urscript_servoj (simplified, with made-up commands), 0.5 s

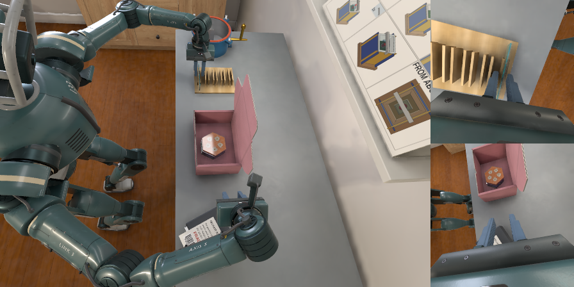R joints 89 39 -53 59 -76 107 -61, 558 -247 191, -1 57 -82, 100 1 -1, 31. L joints 84 59 -74 86 -85 96 -62, 497 336 44, -1 -17 -99, -100 -1 1, 18. Torso joints 296. Base. Camera 440 -399 795, 12 46 -88, 99 -7 10
right: servoj([1.5516, 0.6841, -0.9280, 1.0380, -1.3188, 1.8731, -1.0708])
right: rq_move(184)
left: servoj([1.4653, 1.0280, -1.2985, 1.5023, -1.4823, 1.6817, -1.0762])
left: rq_move(212)
set_torso([0.296])
set_base([0.000, 0.000, 0.0000])

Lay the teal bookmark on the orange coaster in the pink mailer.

right: servoj([1.5512, 0.6849, -0.9279, 1.0398, -1.3192, 1.8722, -1.0709])
left: servoj([1.4666, 1.0283, -1.2974, 1.5030, -1.4827, 1.6820, -1.0749])
left: rq_move(226)
